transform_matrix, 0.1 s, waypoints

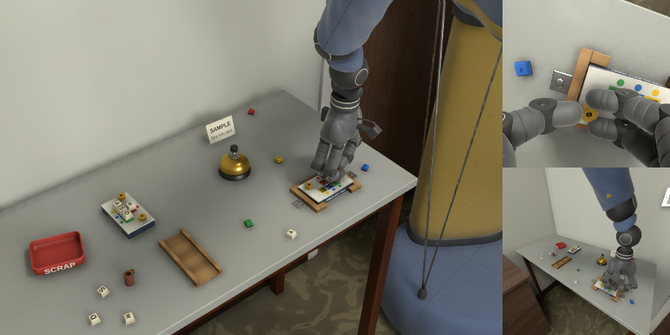R 249 -540 24, -1 0 -100, 73 -68 -1, 3, tips 0 -15 158, 15 9 160, -15 12 161. Camera 1293 -825 919, -77 7 -64, 9 100 0
matrix: 0.684 0.729 -0.008 0.249 0.729 -0.684 0.002 -0.540 -0.004 -0.007 -1.000 0.024; gripper: 0.003; thumb: 0.000 -0.015 0.158; index: 0.015 0.009 0.160; middle: -0.015 0.012 0.161

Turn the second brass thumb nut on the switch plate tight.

matrix: 0.614 0.789 -0.010 0.249 0.789 -0.614 0.002 -0.541 -0.004 -0.010 -1.000 0.024; gripper: 0.009; thumb: 0.000 -0.019 0.158; index: 0.015 0.013 0.160; middle: -0.015 0.016 0.161
